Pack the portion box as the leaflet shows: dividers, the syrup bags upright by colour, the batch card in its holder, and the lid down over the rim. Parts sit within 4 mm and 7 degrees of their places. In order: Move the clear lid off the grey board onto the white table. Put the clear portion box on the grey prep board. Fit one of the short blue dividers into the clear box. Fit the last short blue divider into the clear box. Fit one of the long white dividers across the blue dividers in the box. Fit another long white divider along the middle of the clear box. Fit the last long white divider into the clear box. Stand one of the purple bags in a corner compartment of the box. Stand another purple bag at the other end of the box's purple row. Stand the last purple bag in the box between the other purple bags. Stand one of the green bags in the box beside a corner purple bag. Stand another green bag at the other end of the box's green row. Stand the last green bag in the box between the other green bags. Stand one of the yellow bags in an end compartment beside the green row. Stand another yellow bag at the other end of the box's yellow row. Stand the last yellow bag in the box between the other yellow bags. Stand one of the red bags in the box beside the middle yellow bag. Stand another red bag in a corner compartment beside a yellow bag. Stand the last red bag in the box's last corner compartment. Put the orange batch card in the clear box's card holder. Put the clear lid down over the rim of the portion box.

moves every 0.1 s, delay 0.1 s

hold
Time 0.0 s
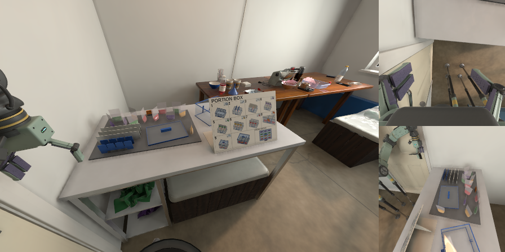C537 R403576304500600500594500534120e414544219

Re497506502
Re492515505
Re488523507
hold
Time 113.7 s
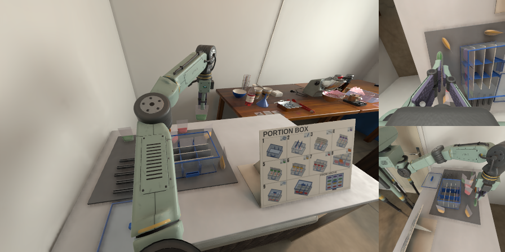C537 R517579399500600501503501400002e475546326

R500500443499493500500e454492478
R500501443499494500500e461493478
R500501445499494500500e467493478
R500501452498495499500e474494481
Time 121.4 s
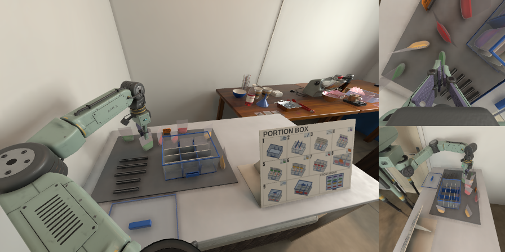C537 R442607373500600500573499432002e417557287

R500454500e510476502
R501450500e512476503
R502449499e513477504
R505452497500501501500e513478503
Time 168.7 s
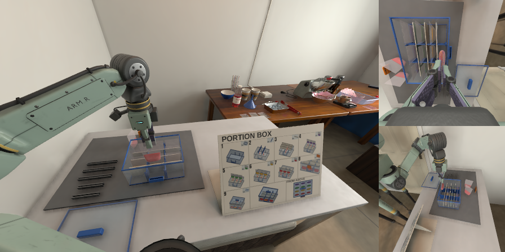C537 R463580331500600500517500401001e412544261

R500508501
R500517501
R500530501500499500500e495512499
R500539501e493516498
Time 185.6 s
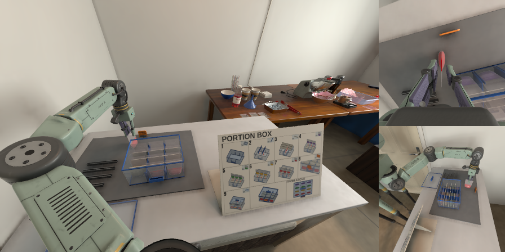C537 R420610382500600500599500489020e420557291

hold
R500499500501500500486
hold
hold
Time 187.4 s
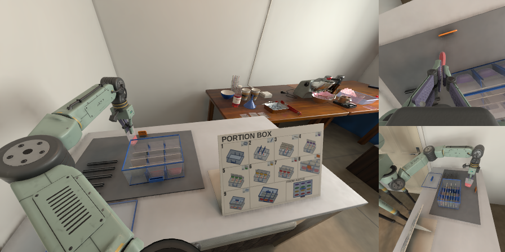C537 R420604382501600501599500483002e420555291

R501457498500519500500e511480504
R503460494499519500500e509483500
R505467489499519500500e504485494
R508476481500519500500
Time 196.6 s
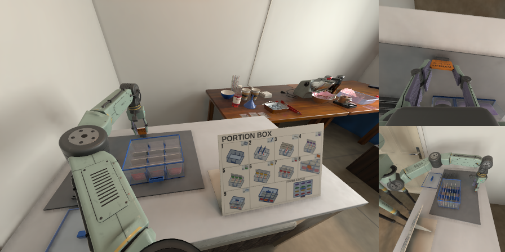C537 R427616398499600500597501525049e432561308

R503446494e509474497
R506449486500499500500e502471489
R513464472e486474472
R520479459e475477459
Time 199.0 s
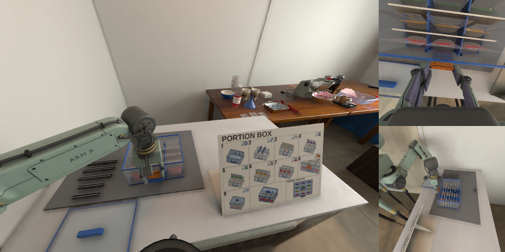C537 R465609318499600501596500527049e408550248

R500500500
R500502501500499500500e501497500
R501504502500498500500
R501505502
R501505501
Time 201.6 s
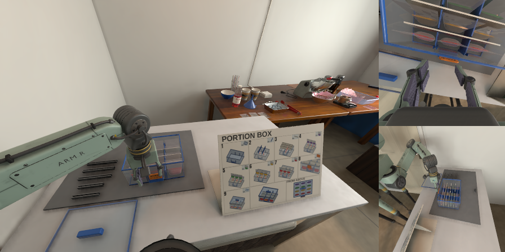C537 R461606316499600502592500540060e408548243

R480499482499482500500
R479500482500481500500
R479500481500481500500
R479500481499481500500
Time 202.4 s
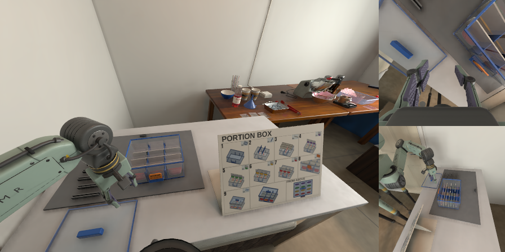C537 R444605300500600501557499582060e414548216

R479500481499481500500
R479500481500481500500
R479500482500482500500
R479500483499482500500
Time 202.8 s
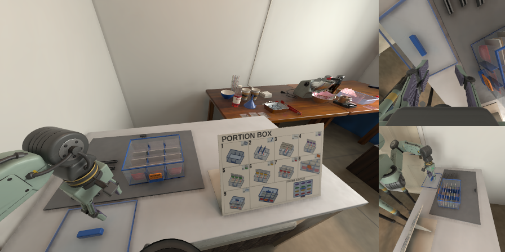C537 R435605292500600501532499595060e419548204

R479501482499481500500
R481502483500482500500e515496480
R482504485500482500500
R484508486499482500500
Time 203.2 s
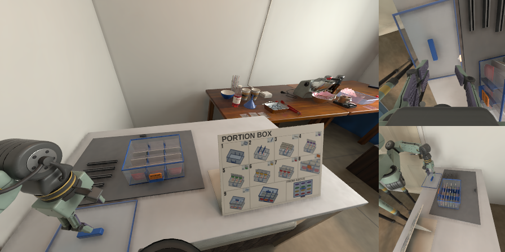C537 R426606285500600501506499600060e424548195

R485517487499485500500
R486525488500490501500
R491526492500495500500
R496522496
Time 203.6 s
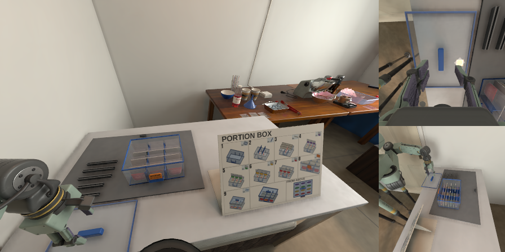C537 R420614280500600500486500599060e427550190

R499513499
hold
R500500500500500501500
R500500500
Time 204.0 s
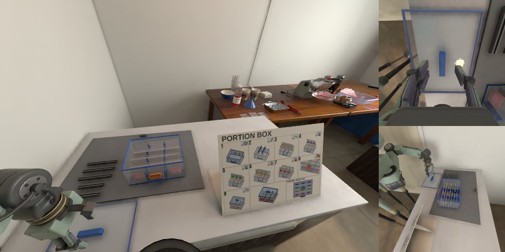C537 R419618279501600500486500599060e427553189

hold
R500501500500500500474
R500508500
R500515501e498503501
R500519501
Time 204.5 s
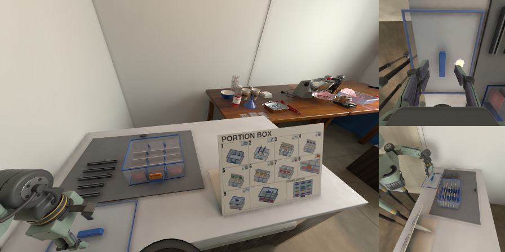C537 R419620279500600500486500599055e426554189

R500518501
R500512500
hold
hold
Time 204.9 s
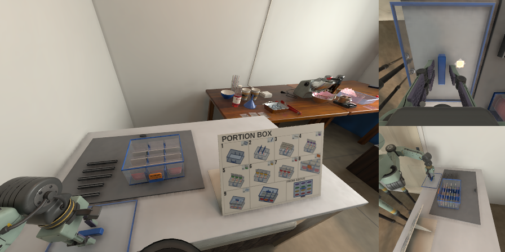C537 R419627280500600500486500599034e425556190

R500499500500500500466
hold
hold
hold
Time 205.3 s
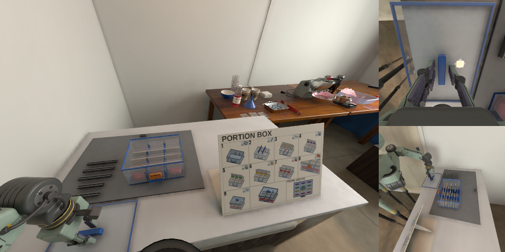C537 R419627279500600500486500599028e425556190

hold
hold
hold
hold
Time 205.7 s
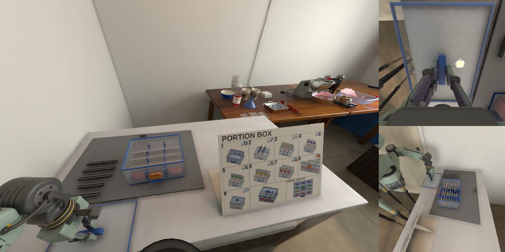C537 R419627279500600500486500599016e425556190

hold
hold
R500490500
R500477500
R500461500e507483500
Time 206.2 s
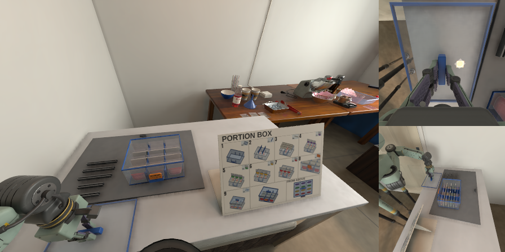C537 R419624279500600500486500599016e425555190

R501450501e507481501
R503445505e499491505
R507447511500499500500e494492512
R514457524e488485525
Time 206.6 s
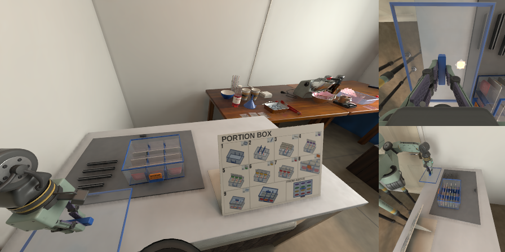C537 R420603281500600500486500599016e427550190

R522470536e478489539
R528484545e473493549
R530494550e471500556
R530499549501499500500e478497557
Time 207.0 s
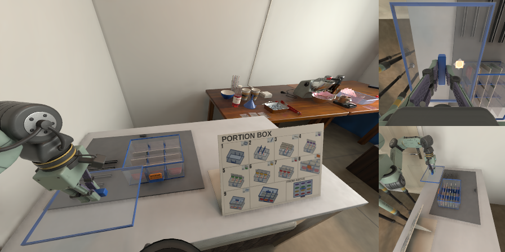C537 R430592296500600499485501599016e420545205

R531499550e481499560
R529499549e485501560
R530500550e490500562
R530500550e494505564
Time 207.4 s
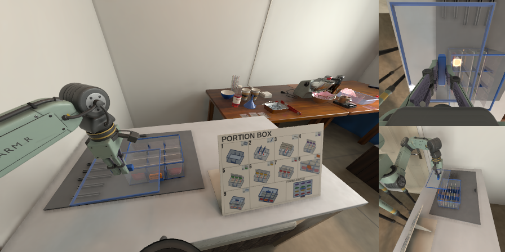C537 R443592317500600500484500599016e411545231

R531500550501499500500e499504563
R530500549e507497558
R528500546
R522504535
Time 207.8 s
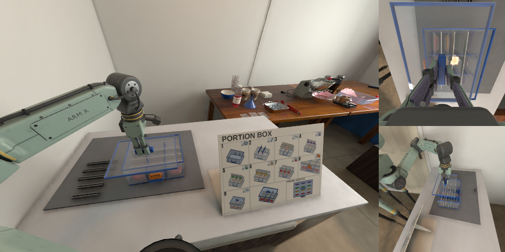C537 R456591338500600500483500599016e411544257

R513508522
R505507510
hold
hold
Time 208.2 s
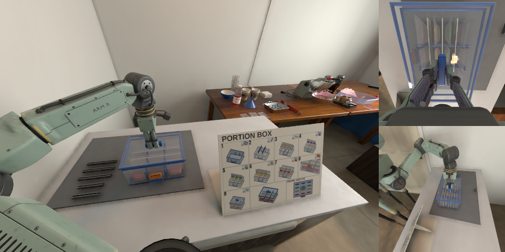C537 R461594346500600500483500599016e414544269

hold
hold
R498501501
R497503501499499499500
R498505501
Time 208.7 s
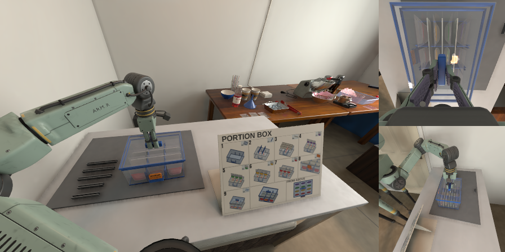C537 R460594346500600501483499599016e414544269

R499505501
R499505500
R500505500
R500505500
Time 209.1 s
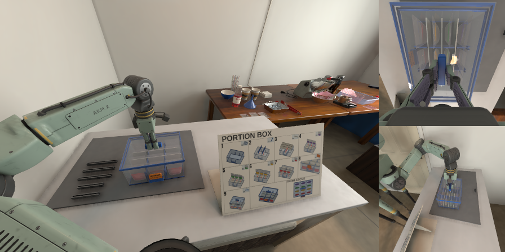C537 R460596347501600500482501598016e413546270

R500505500
R500505500
R500504500
hold
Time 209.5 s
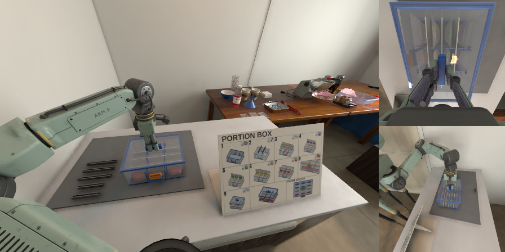C537 R460599347501600500483500598016e413547270

hold
R500500500500500500500
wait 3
R500500500500500500520
hold
hold
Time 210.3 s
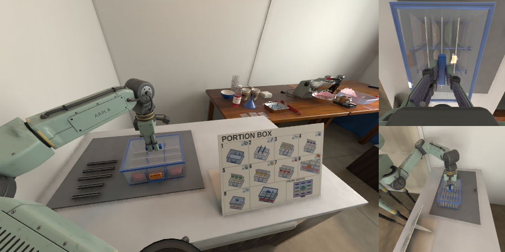C537 R460599347501600500483500598017e413547270

hold
hold
hold
R500498500500500500540
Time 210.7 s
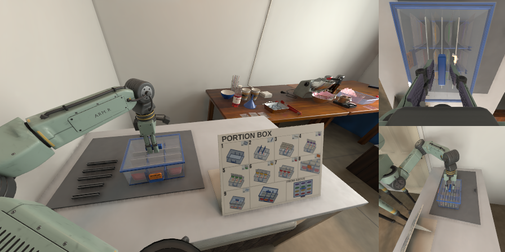C537 R460599347501600500483500598036e413547270

R500491500500500500540
R500481498500500500540
R502469493500500500534
R504461485
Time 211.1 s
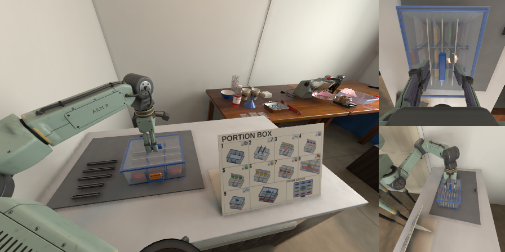C537 R460593346501600500482500598059e414545269

R507461475e504481482
R509465469e503483478
R509475474e503487482
R506484482
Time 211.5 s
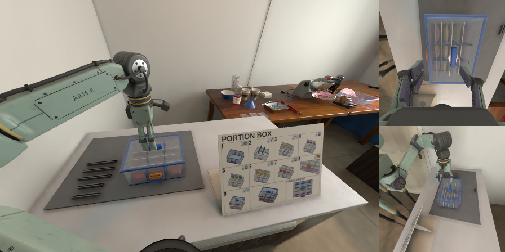C537 R463577336501600501483500598080e415538263

R503493492
hold
R500500500
hold
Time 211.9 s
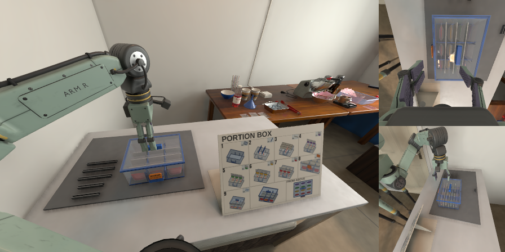C537 R464575333501600500483500598080e416536259

hold
hold
hold
hold
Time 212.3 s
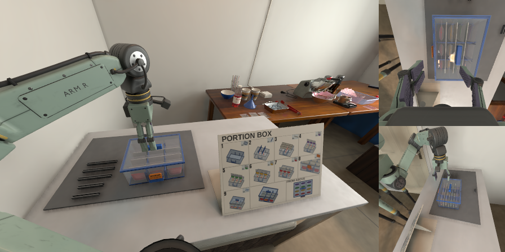C537 R464574332501600500483500598080e416536259

hold
hold
hold
hold
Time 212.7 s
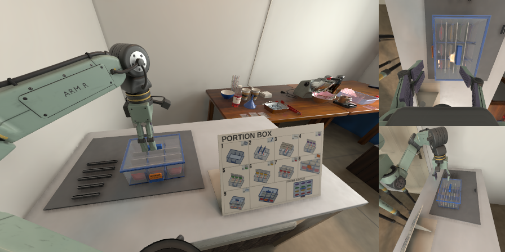C537 R464574332501600500483500598080e416536260

done
